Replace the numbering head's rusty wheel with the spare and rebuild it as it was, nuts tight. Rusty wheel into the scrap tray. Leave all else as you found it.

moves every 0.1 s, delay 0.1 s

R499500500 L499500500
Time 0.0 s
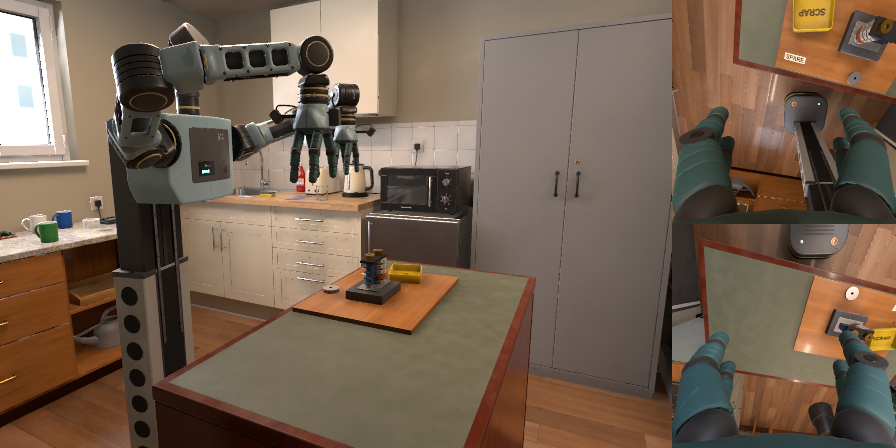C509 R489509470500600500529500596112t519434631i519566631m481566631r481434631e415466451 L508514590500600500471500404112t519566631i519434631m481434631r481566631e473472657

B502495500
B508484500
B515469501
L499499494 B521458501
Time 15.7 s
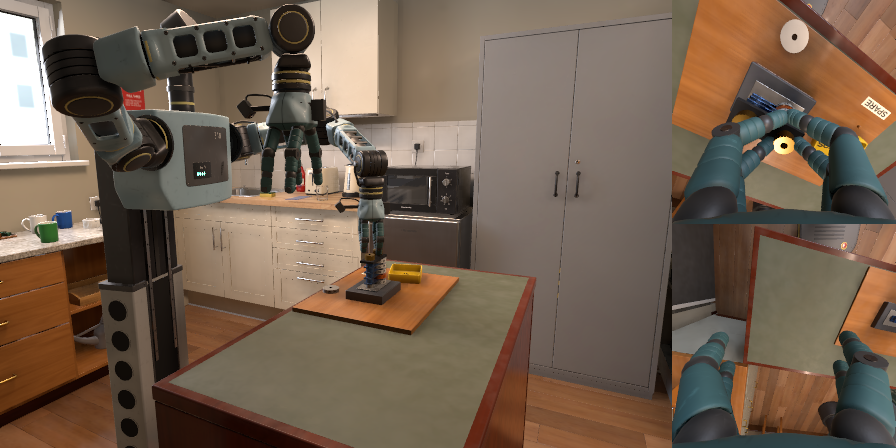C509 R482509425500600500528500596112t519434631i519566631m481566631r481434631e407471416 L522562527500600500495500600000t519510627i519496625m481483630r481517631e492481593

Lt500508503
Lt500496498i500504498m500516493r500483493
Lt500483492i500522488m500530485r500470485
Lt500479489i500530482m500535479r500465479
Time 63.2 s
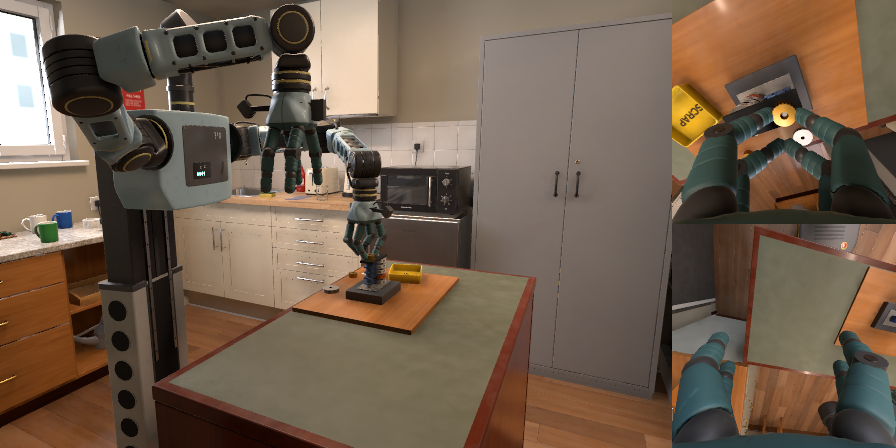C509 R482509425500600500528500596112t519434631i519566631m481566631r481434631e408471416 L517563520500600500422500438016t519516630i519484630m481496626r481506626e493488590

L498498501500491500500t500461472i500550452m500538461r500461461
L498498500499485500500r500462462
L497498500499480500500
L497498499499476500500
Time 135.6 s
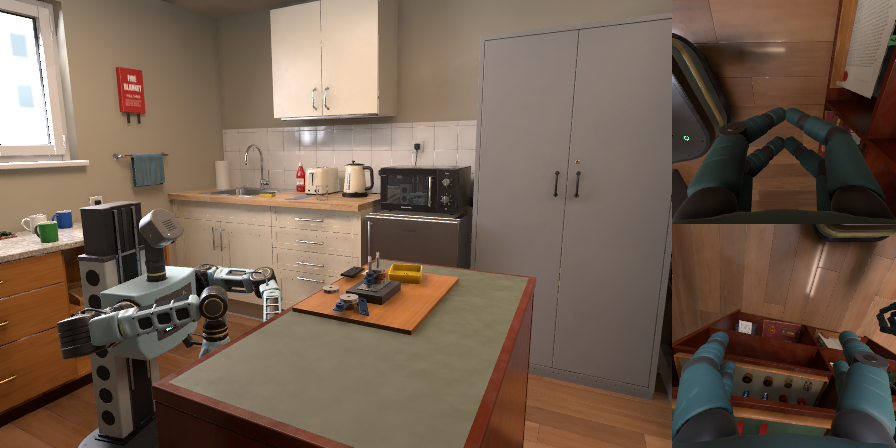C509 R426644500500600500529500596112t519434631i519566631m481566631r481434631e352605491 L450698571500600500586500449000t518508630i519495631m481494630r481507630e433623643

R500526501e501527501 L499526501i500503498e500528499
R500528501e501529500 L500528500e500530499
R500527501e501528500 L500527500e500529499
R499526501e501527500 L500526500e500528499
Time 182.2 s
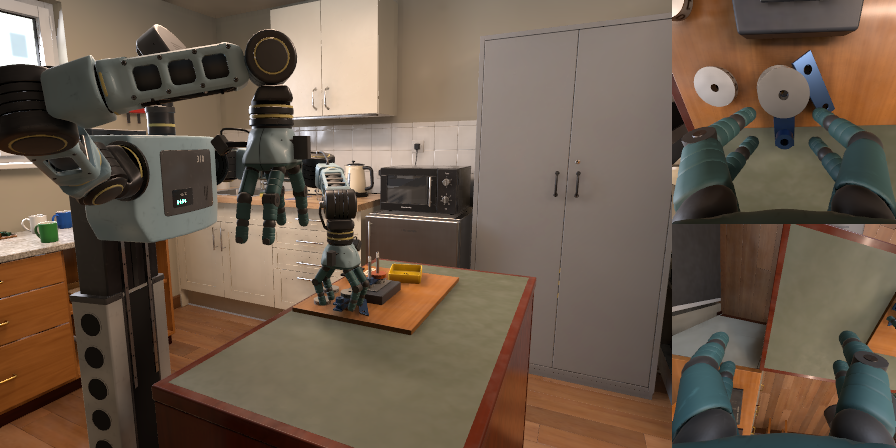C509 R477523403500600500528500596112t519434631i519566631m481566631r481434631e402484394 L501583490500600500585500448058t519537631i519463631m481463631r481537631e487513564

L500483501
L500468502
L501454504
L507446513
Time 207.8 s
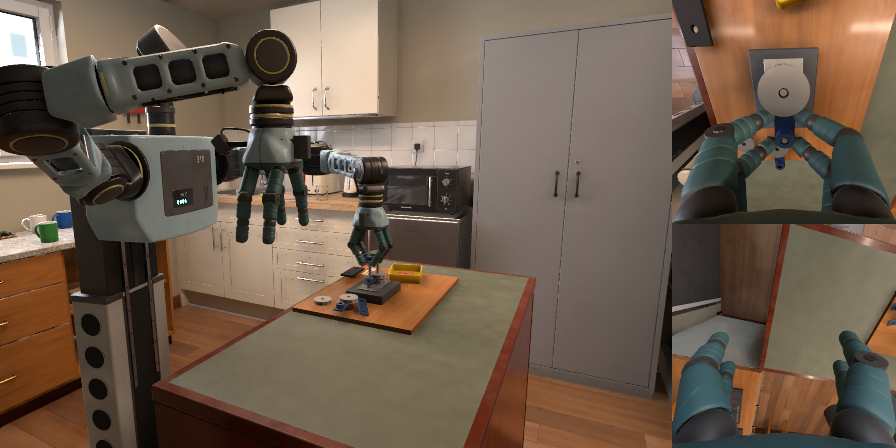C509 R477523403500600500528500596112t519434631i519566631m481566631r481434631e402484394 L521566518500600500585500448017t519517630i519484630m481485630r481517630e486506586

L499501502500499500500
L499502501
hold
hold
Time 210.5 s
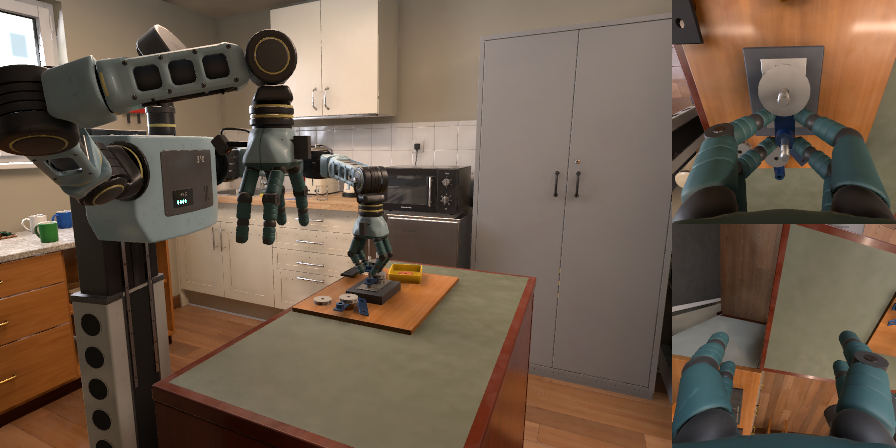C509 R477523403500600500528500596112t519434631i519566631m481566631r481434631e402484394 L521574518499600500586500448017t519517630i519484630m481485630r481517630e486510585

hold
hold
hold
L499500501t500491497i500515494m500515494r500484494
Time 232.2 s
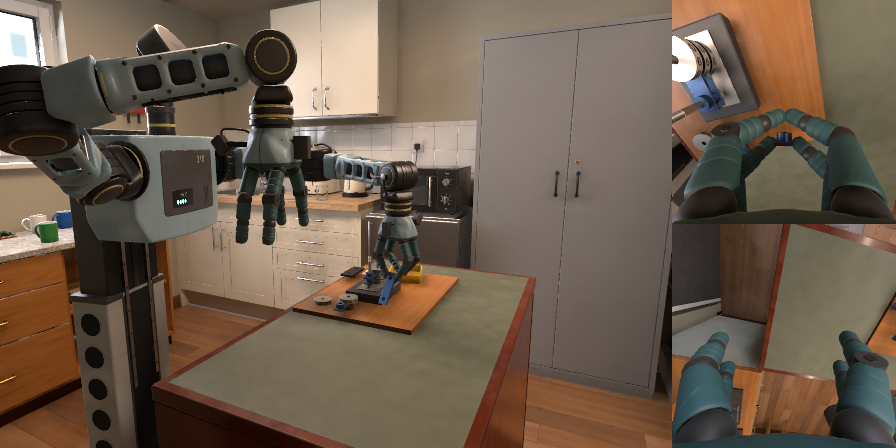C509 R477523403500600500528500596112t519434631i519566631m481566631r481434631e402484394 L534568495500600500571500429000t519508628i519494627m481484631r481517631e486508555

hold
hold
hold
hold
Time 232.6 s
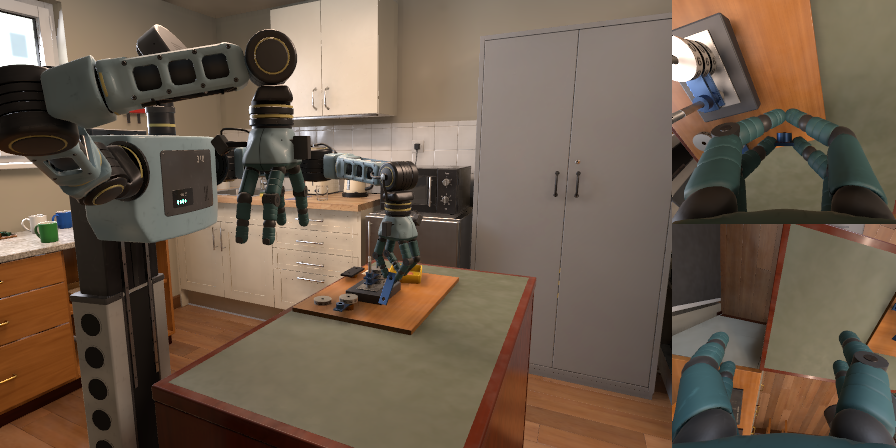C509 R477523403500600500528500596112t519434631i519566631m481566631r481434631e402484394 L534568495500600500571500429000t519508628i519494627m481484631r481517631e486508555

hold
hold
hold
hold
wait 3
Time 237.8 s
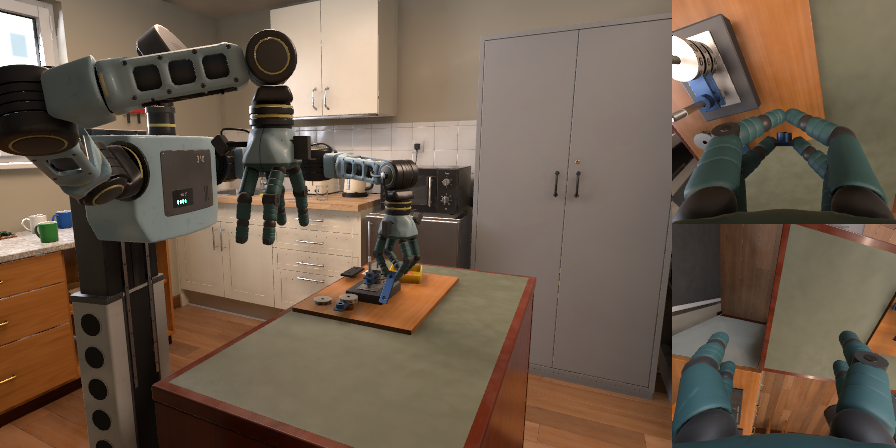C509 R477523403500600500528500596112t519434631i519566631m481566631r481434631e402484394 L534567495500600500571500429000t519508628i519494627m481484631r481517631e486507555

L505460529500495500500
L509466543500493500500
L512476555500491500500
L514483560500490500500
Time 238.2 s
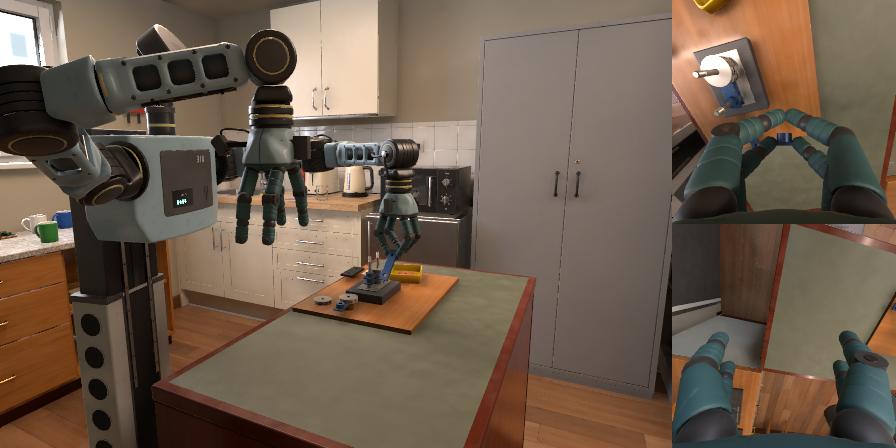C509 R477523403500600500528500596112t519434631i519566631m481566631r481434631e402484394 L536555502500600500574500433000t519508628i519494627m481484631r481517631e487502562

L513488562500490501500
L514489562500490501500
L513490562500490500500
L513490562501490500500
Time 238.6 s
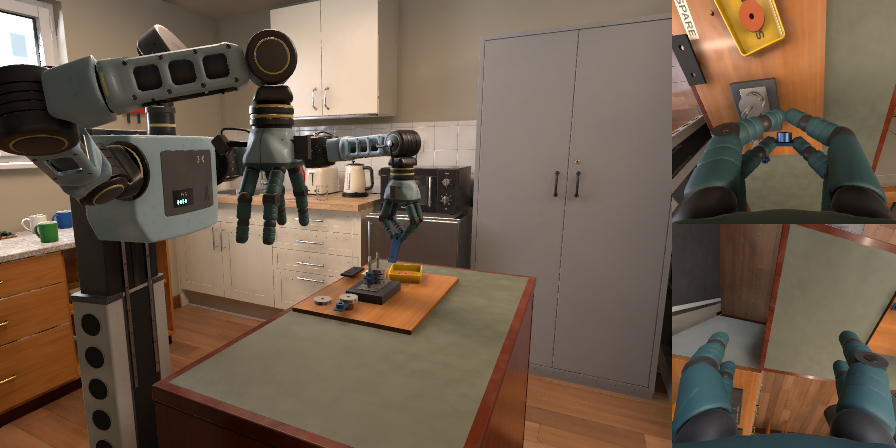C509 R477523403500600500528500596112t519434631i519566631m481566631r481434631e402484394 L542549525500600499582500443000t519508628i519494627m481484631r481517631e486500581

L513490562501490500500
L514490562501490500500
L514490562500490500500
L514489562500490500500
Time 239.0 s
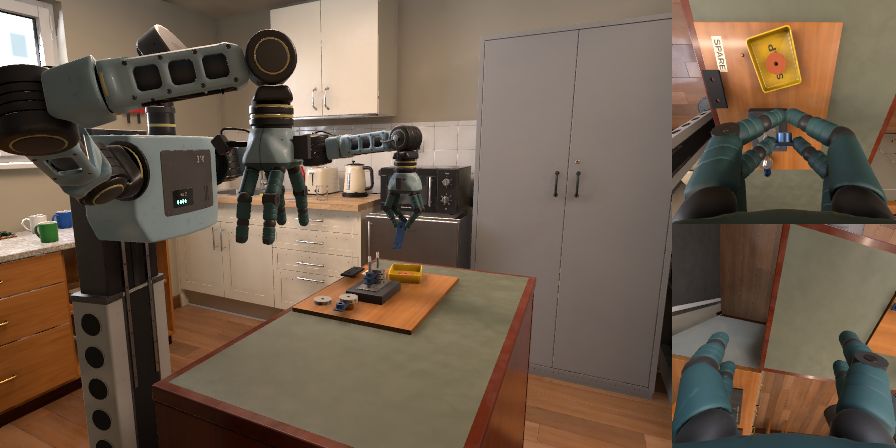C509 R477523403500600500528500596112t519434631i519566631m481566631r481434631e402484394 L546547543500600500588500452000t519508628i519494627m481484631r481517631e484499589

L514489561500489500500
L513490561500489500500
L513492561501490500500
L513496559501490500500
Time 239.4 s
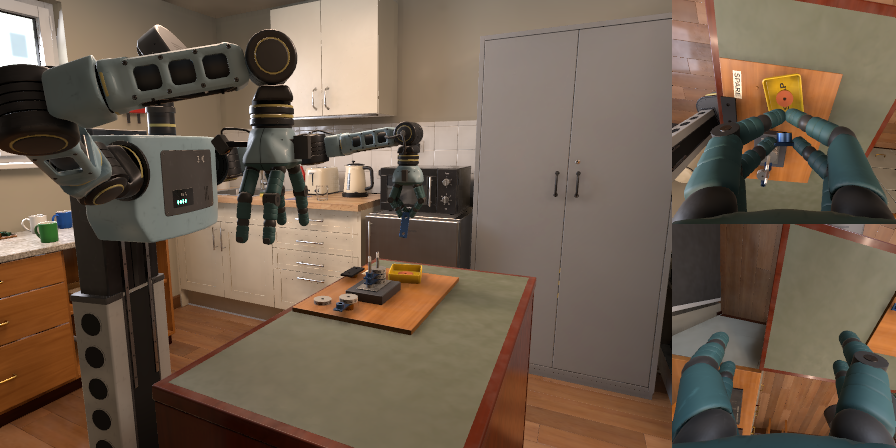C509 R477523403500600500528500596112t519434631i519566631m481566631r481434631e402484394 L552543564500600499593500463000t519508628i519494627m481484631r481517631e482498596

L511510553501491500500
L509526543501493500500
L506542530501495500500
L504550519
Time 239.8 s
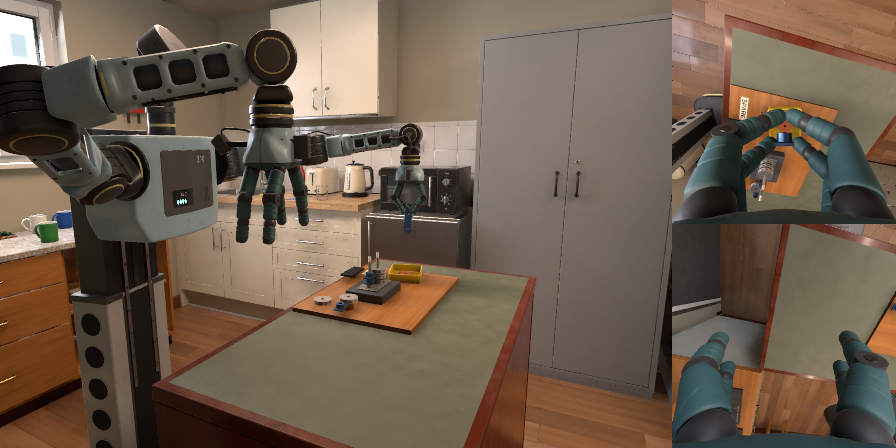C509 R477523403500600500528500596112t519434631i519566631m481566631r481434631e402484394 L557547584499600500597501474000t519508628i519494627m481484631r481517631e482501597

L501553510500498499500
L499551505
L498542502
L498530501
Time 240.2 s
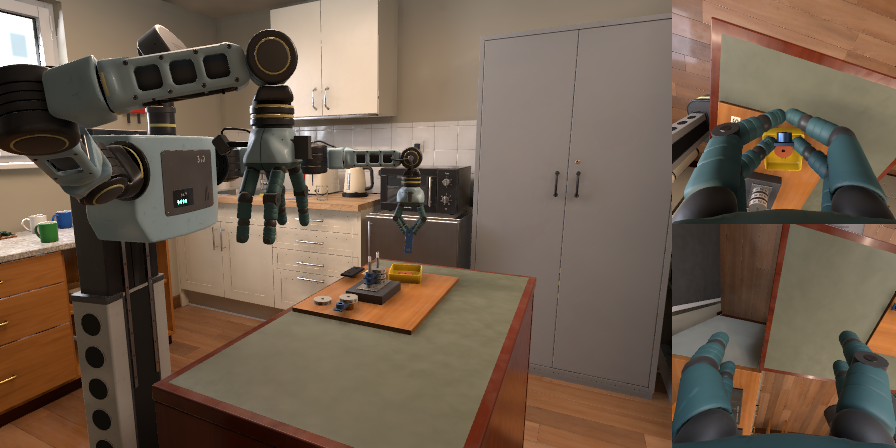C509 R477523403500600500528500596112t519434631i519566631m481566631r481434631e402484394 L558563588499600500597501476000t519508628i519494627m481484631r481517631e482507598

L498517500
hold
hold
hold
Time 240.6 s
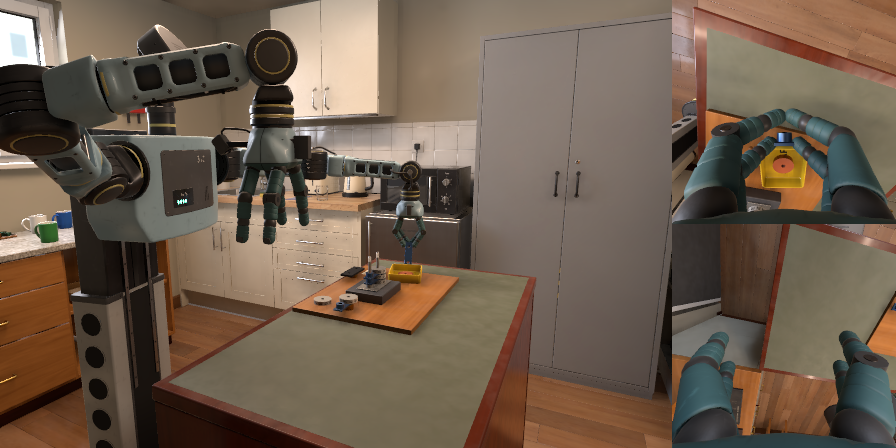C509 R477523403500600500528500596112t519434631i519566631m481566631r481434631e402484394 L558571588500600500597500476000t519508628i519494627m481484631r481517631e482510598

hold
hold
L499499499
L499499498
hold
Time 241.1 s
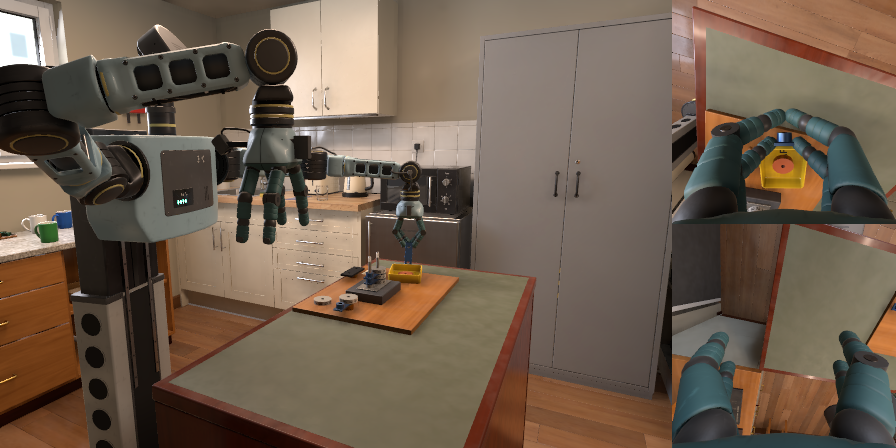C509 R477523403500600500528500596112t519434631i519566631m481566631r481434631e402484394 L558571588500600500597500476000t519508628i519494627m481484631r481517631e481510598

hold
hold
L498499500
hold
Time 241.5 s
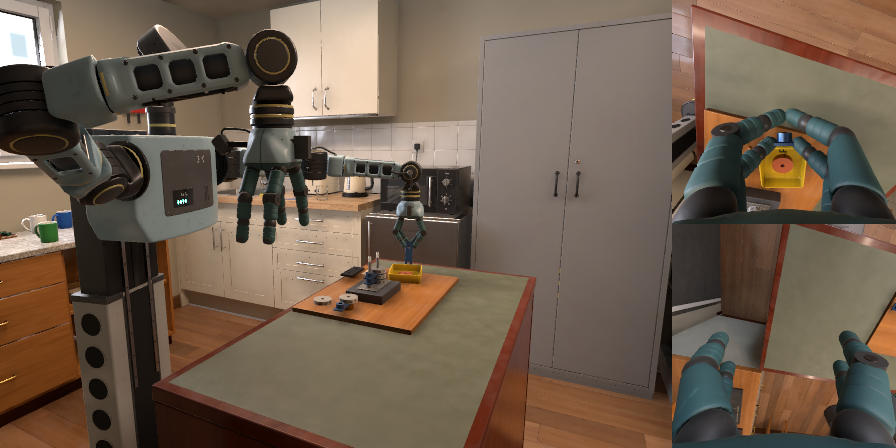C509 R477523403500600500528500596112t519434631i519566631m481566631r481434631e402484394 L558571587500600500597500476000t519508628i519494627m481484631r481517631e482510598

hold
L497499496
L496499492
L496499489e501496498
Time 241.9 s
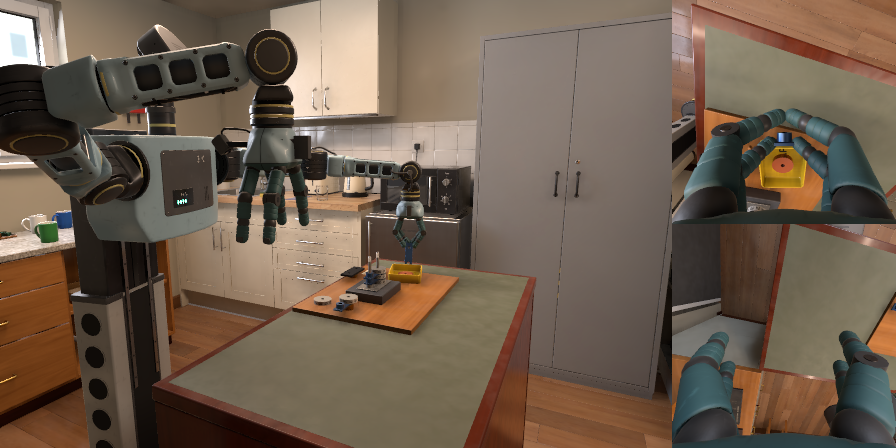C509 R477523403500600500528500596112t519434631i519566631m481566631r481434631e402484394 L558572587500600500597500476000t519508628i519494627m481484631r481517631e482510598

L495499488
L495499488
L495499488
L495499488
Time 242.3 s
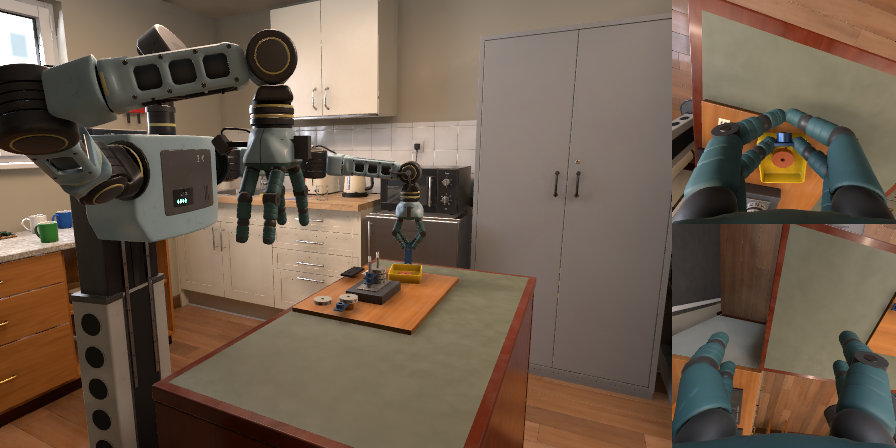C509 R477523403500600500528500596112t519434631i519566631m481566631r481434631e402484394 L556572582500600500597500476000t519508628i519494627m481484631r481517631e481509599

L496499487
L495499487
L496499487
L495499488
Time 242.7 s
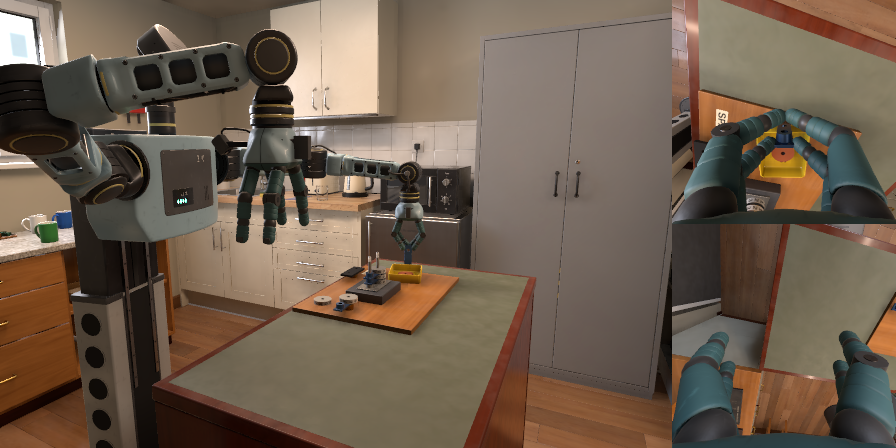C509 R477523403500600500528500596112t519434631i519566631m481566631r481434631e402484394 L555572579500600500597500476000t519508628i519494627m481484631r481517631e481509599

L496499488
L495499488
L496499487
L495499487
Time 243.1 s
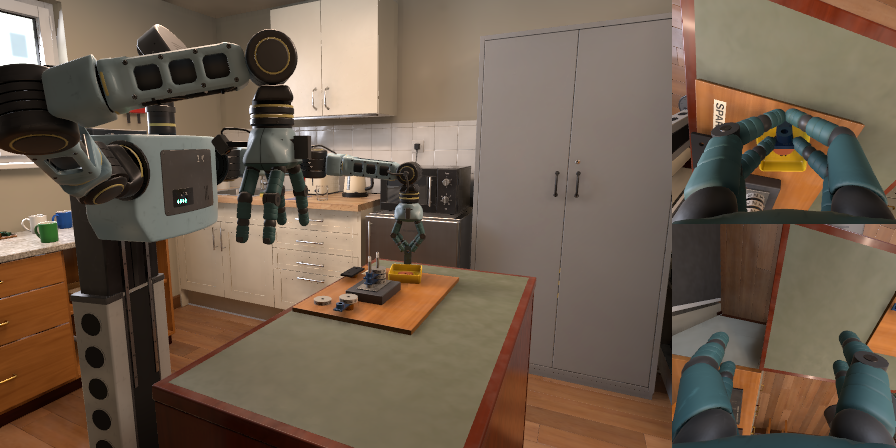C509 R477523403500600500528500596112t519434631i519566631m481566631r481434631e402484394 L554572574500600500597500476000t519508628i519494627m481484631r481517631e481509598

L495499487
L495499488
L496499488
L496499488
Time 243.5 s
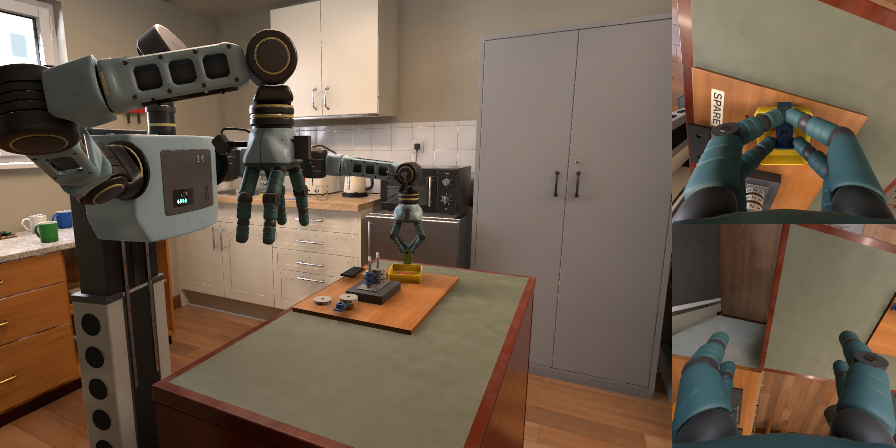C509 R477523403500600500528500596112t519434631i519566631m481566631r481434631e402484394 L553572570500600500597500476000t519508628i519494627m481484631r481517631e482509598

L496498488
L496496490
L496492491
L497487494
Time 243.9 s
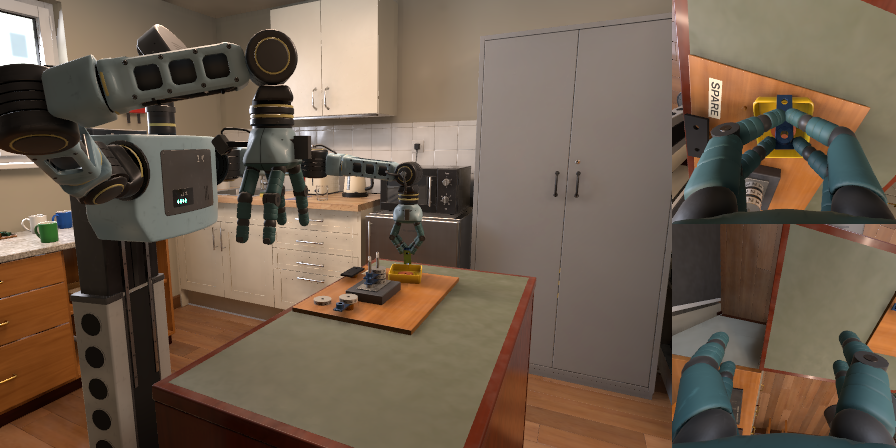C509 R477523403500600500528500596112t519434631i519566631m481566631r481434631e402484394 L552571566500600500597500476000t519508628i519494627m481484631r481517631e482508597

L497483495
L498482497
L498483497
L498488499
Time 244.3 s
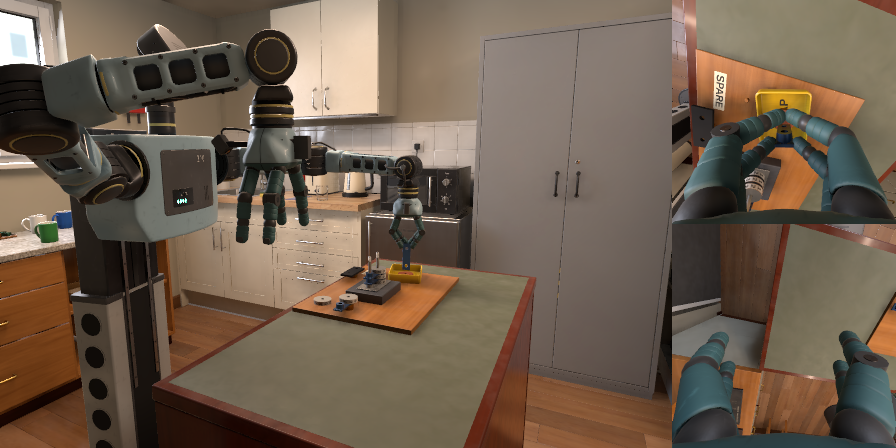C509 R477523403500600500528500596112t519434631i519566631m481566631r481434631e402484394 L552565564500600500597500476000t519508628i519494627m481484631r481517631e482506597

L498493499
hold
hold
hold
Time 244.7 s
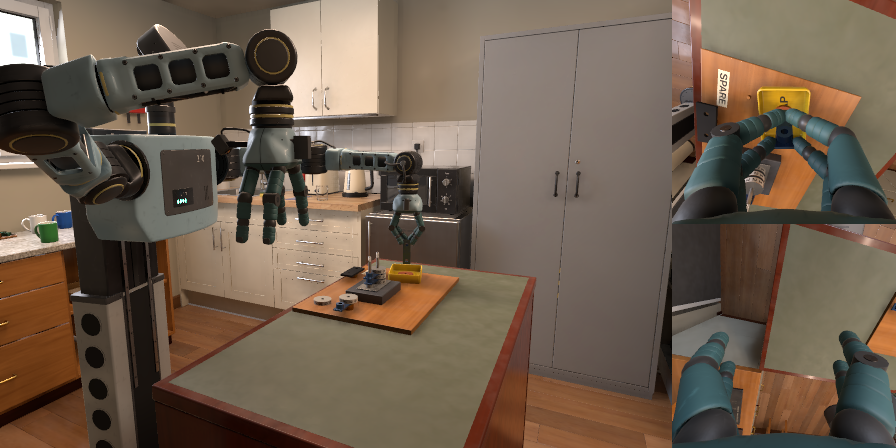C509 R477523403500600500528500596112t519434631i519566631m481566631r481434631e402484394 L552564564500600500597500476000t519508628i519494627m481484631r481517631e482506597

hold
hold
hold
hold
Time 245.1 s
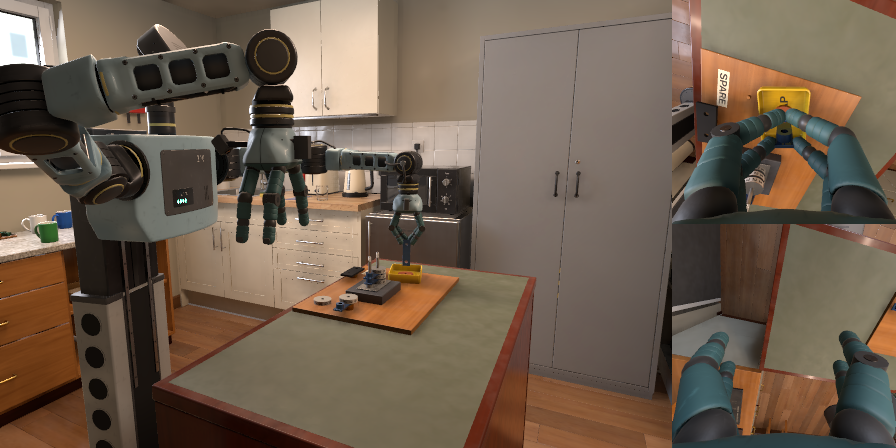C509 R477523403500600500528500596112t519434631i519566631m481566631r481434631e402484394 L552564564500600500597500476000t519508628i519494627m481484631r481517631e482506597

hold
hold
hold
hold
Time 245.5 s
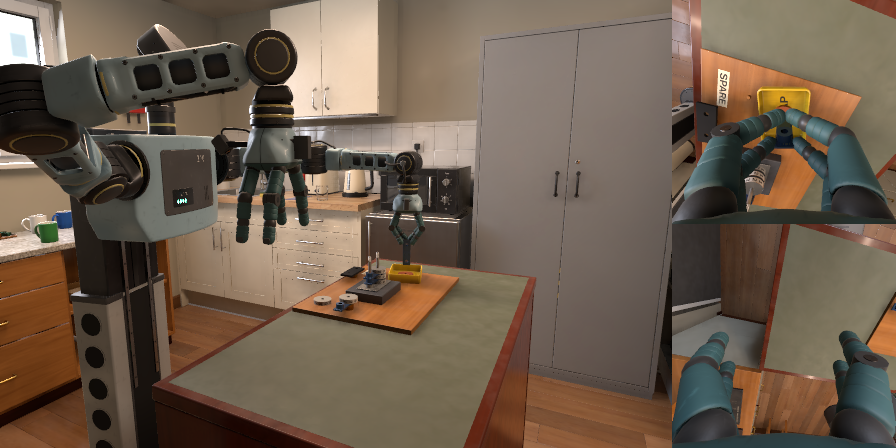C509 R477523403500600500528500596112t519434631i519566631m481566631r481434631e402484394 L552564564500600500597500476000t519508628i519494627m481484631r481517631e482506597

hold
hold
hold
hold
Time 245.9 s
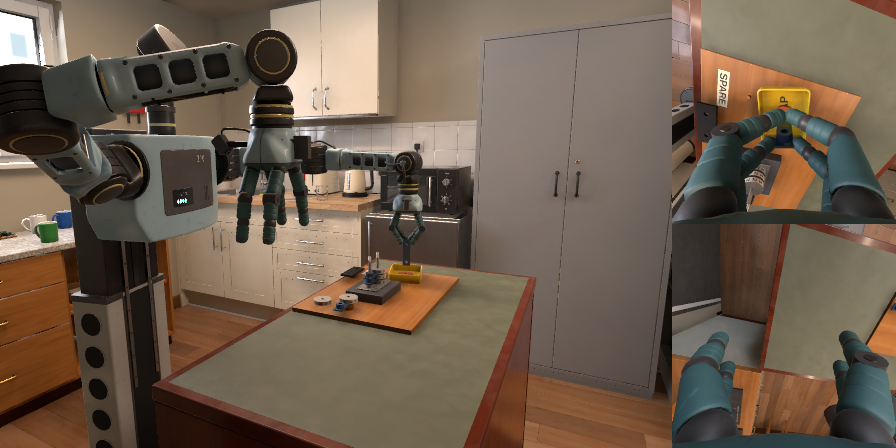C509 R477523403500600500528500596112t519434631i519566631m481566631r481434631e402484394 L552564564500600500597500476000t519508628i519494627m481484631r481517631e482506597

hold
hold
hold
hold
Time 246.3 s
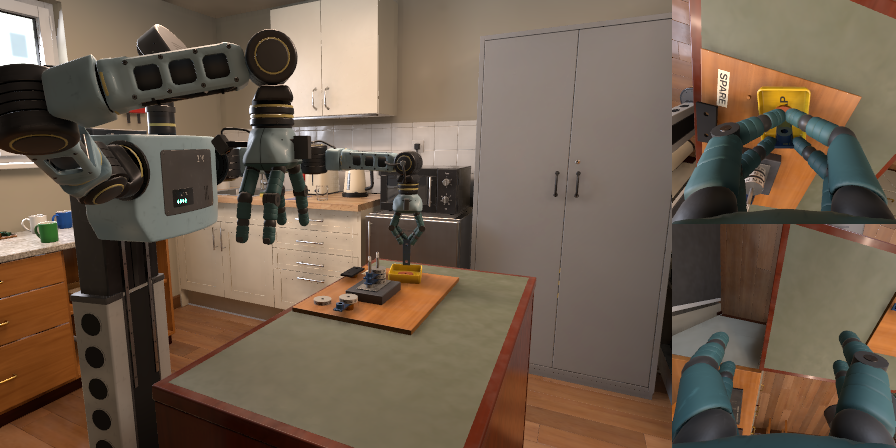C509 R477523403500600500528500596112t519434631i519566631m481566631r481434631e402484394 L552564564500600500597500476000t519508628i519494627m481484631r481517631e482506597

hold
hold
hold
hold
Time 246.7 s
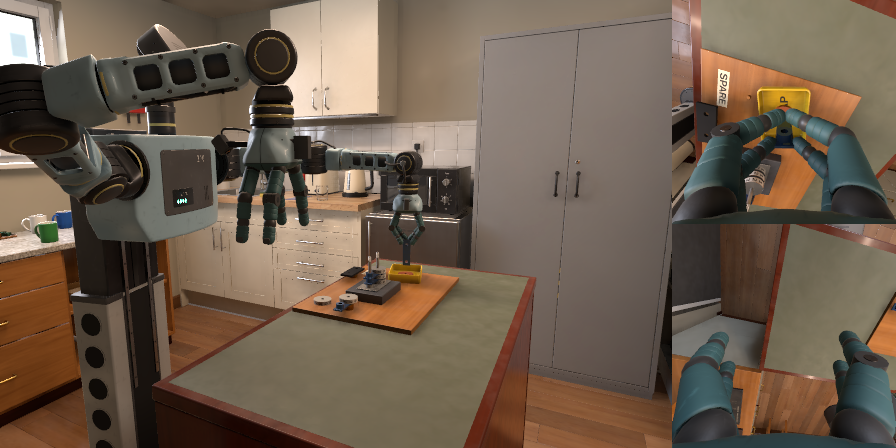C509 R477523403500600500528500596112t519434631i519566631m481566631r481434631e402484394 L552564564500600500597500476000t519508628i519494627m481484631r481517631e482506597

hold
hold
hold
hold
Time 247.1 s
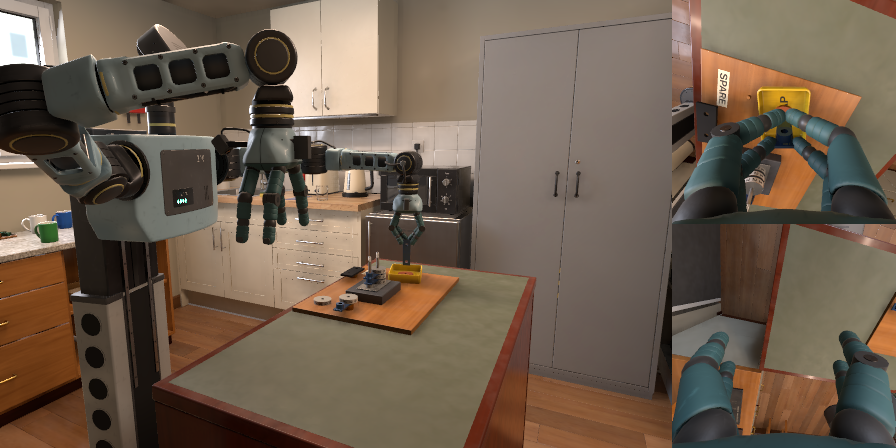C509 R477523403500600500528500596112t519434631i519566631m481566631r481434631e402484394 L552564564500600500597500476000t519508628i519494627m481484631r481517631e482506597

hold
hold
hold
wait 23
L499494499
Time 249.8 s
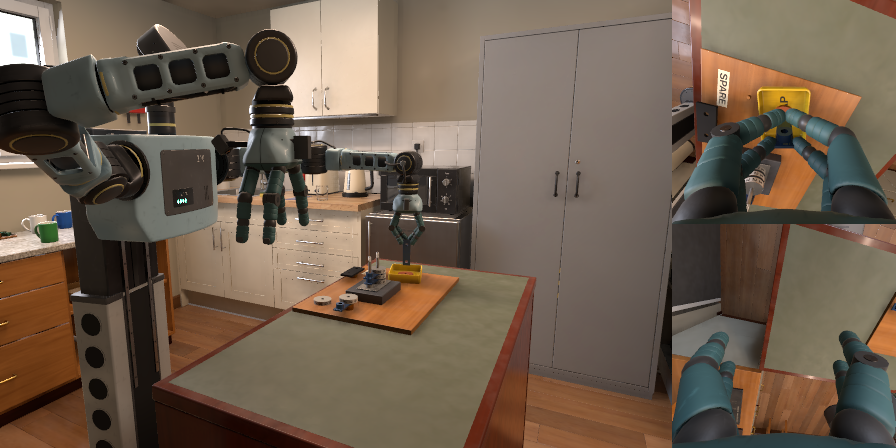C509 R477523403500600500528500596112t519434631i519566631m481566631r481434631e402484394 L552564564500600500597500476000t519508628i519494627m481484631r481517631e482506597

L498489496500501500500
L495486482500503500500
L490488465500505500500
L487492449500507500500
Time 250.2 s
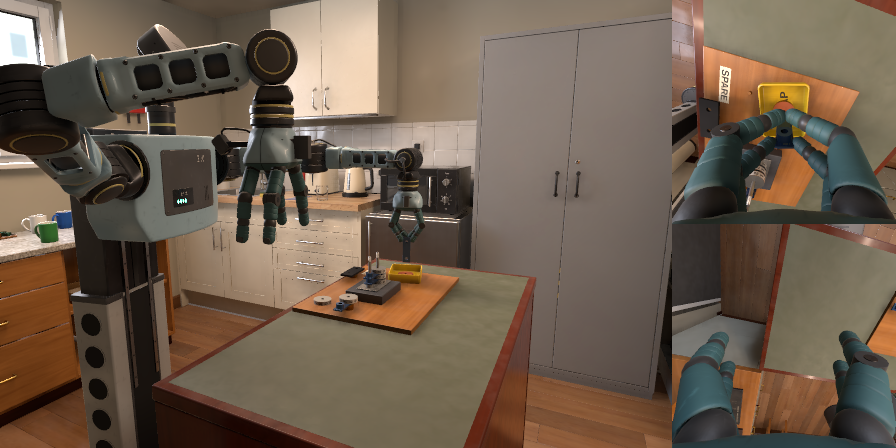C509 R477523403500600500528500596112t519434631i519566631m481566631r481434631e402484394 L551561561500600500597500474000t519508628i519494627m481484631r481517631e482505596

L485496440500508500500
L484500435500509500500
L483501434500510500500
L483502434500510500500
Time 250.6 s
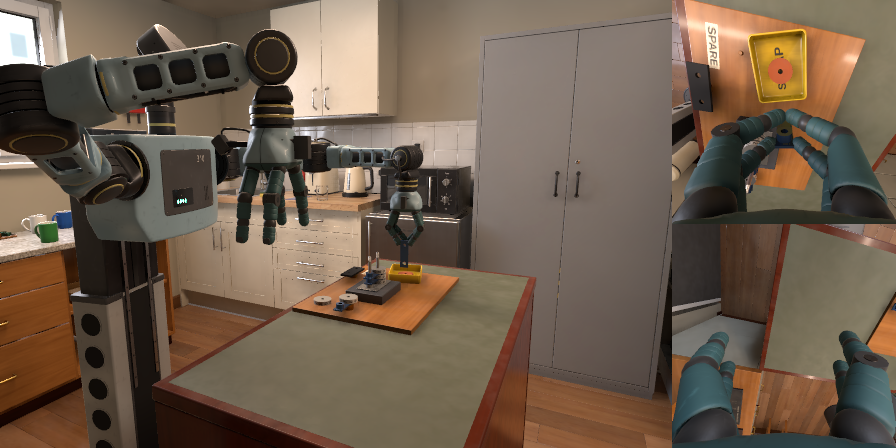C509 R477523403500600500528500596112t519434631i519566631m481566631r481434631e402484394 L546560541500600500594500465000t519508628i519494627m481484631r481517631e485504589

L483501435499509500500
L483502435499509500500
L483505437499509500500
L485514443500508500500
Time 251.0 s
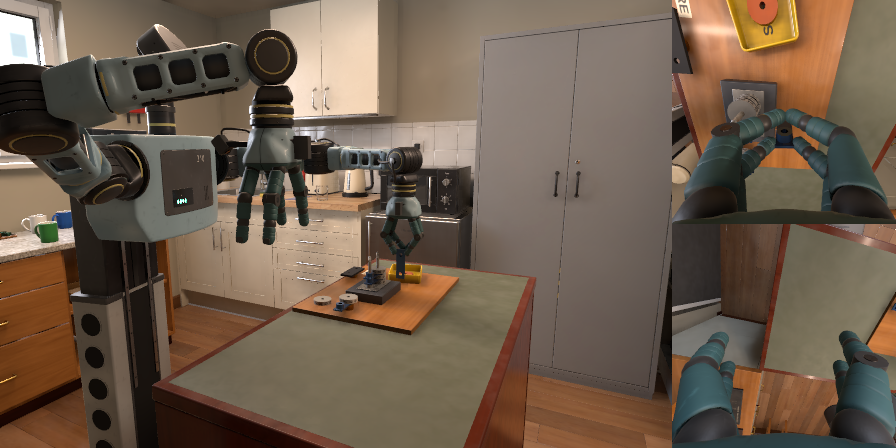C509 R477523403500600500528500596112t519434631i519566631m481566631r481434631e402484394 L540561516500600500589500454000t519508628i519494627m481484631r481517631e488505572

L487523452499507500500
L491527469
L495524486
L498516497499501499500
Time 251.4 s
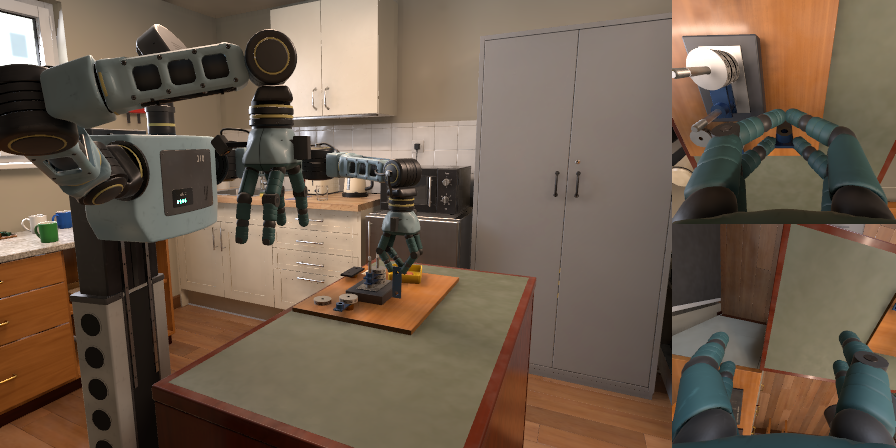C509 R477523403500600500528500596112t519434631i519566631m481566631r481434631e402484394 L537568503499600500586501448000t519508628i519494627m481484631r481517631e487508562

L499508502
hold
L499500502500500500500
hold
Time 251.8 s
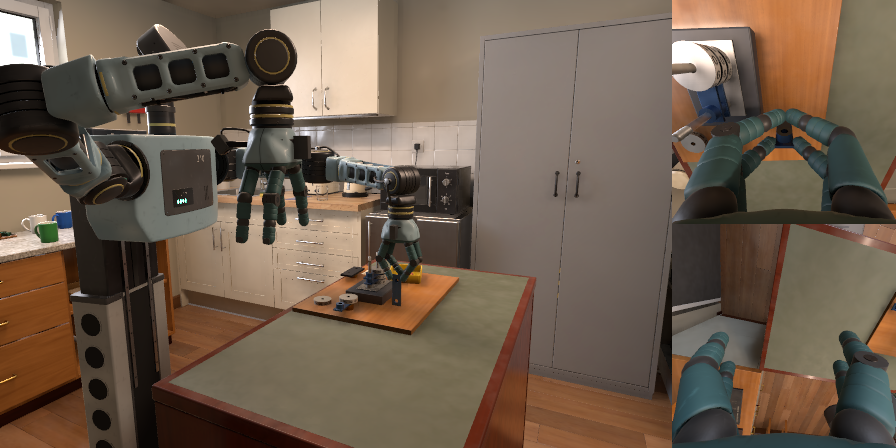C509 R477523403500600500528500596112t519434631i519566631m481566631r481434631e402484394 L537571503500600500585500448000t519508628i519494627m481484631r481517631e487510561

hold
hold
hold
hold
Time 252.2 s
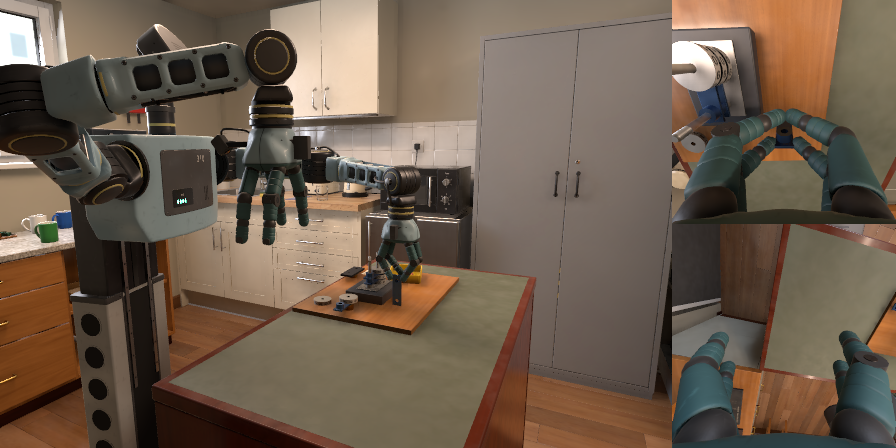C509 R477523403500600500528500596112t519434631i519566631m481566631r481434631e402484394 L537571503500600500585500448000t519508628i519494627m481484631r481517631e487510561

hold
L499500503
hold
hold
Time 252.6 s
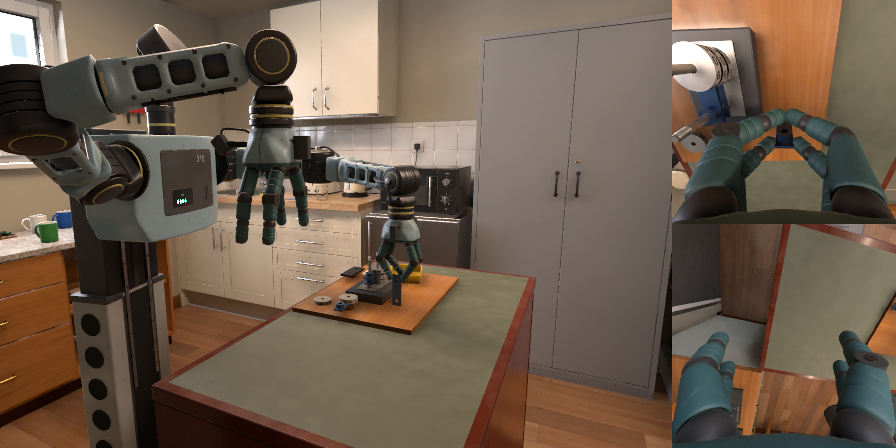C509 R477523403500600500528500596112t519434631i519566631m481566631r481434631e402484394 L537571503500600500585500448000t519508628i519494627m481484631r481517631e487510561

hold
L499499501
hold
hold
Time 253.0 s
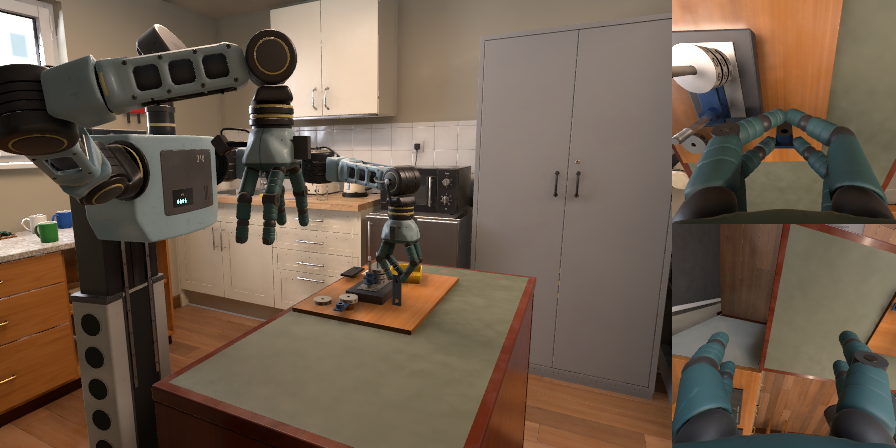C509 R477523403500600500528500596112t519434631i519566631m481566631r481434631e402484394 L537572503500600500585500448000t519508628i519494627m481484631r481517631e487510561

hold
hold
hold
hold
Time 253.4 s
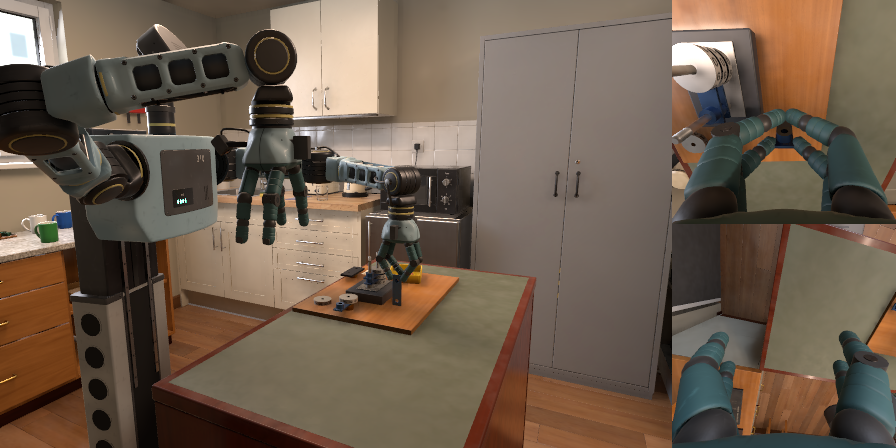C509 R477523403500600500528500596112t519434631i519566631m481566631r481434631e402484394 L537571503500600500585500448000t519508628i519494627m481484631r481517631e487510561

hold
hold
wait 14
L499501501
L499502501
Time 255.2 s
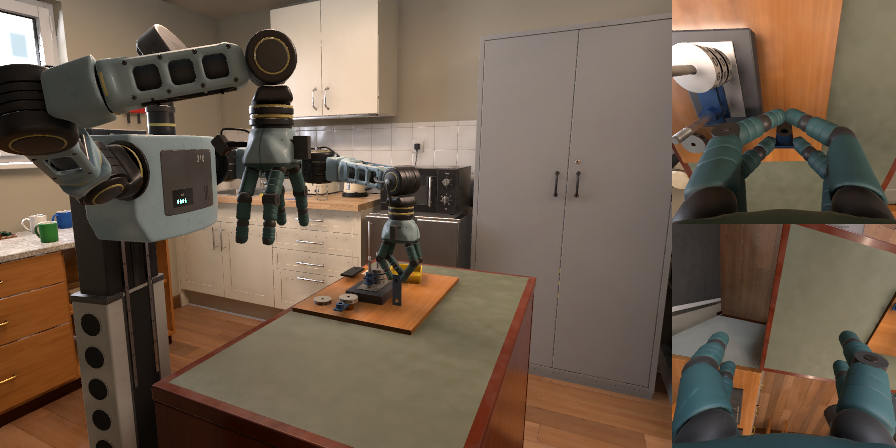C509 R477523403500600500528500596112t519434631i519566631m481566631r481434631e402484394 L537571503500600500585500448000t519508628i519494627m481484631r481517631e487510561

L499503501
L498503501
L497501499
L496500497
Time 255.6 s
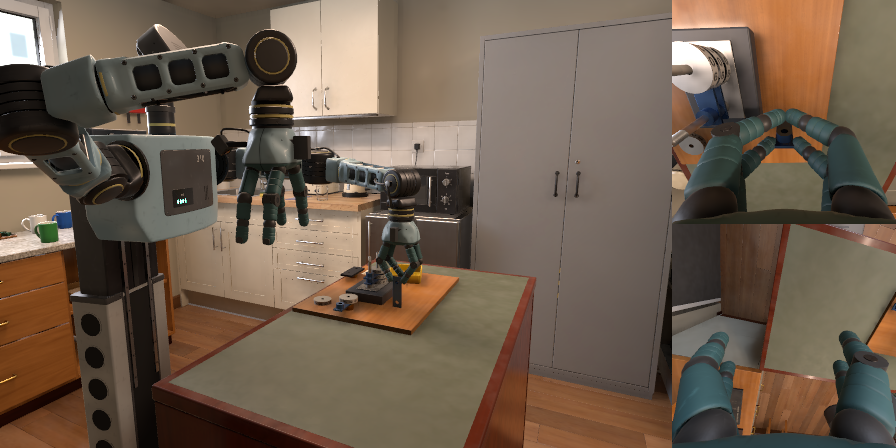C509 R477523403500600500528500596112t519434631i519566631m481566631r481434631e402484394 L537573503500600500585500448000t519508628i519494627m481484631r481517631e487510561

L495500495
L494500493
L493501492
L492502491
